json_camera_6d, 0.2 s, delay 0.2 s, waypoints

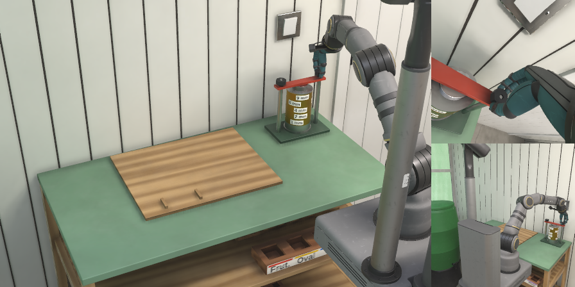R 322 -222 2053, 0 86 52, -16 -51 84, 24, tips 13 21 104, 18 58 105, 4 58 105. Base. Camera 1096, -1 -85 -53
{"arm": {"position": [0.322, -0.222, 2.053], "rotation": [-0.987, 0.081, -0.141, -0.163, -0.510, 0.845], "gripper": 0.024, "thumb": [0.013, 0.021, 0.104], "index": [0.018, 0.058, 0.105], "middle": [0.004, 0.058, 0.105]}, "base": [0.000, 0.000, 0.000]}

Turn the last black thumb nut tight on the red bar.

{"arm": {"position": [0.322, -0.225, 2.054], "rotation": [-0.739, -0.353, 0.574, 0.674, -0.395, 0.624], "gripper": 0.010, "thumb": [0.015, 0.033, 0.101], "index": [0.018, 0.048, 0.103], "middle": [0.004, 0.051, 0.103]}, "base": [0.000, 0.000, 0.000]}
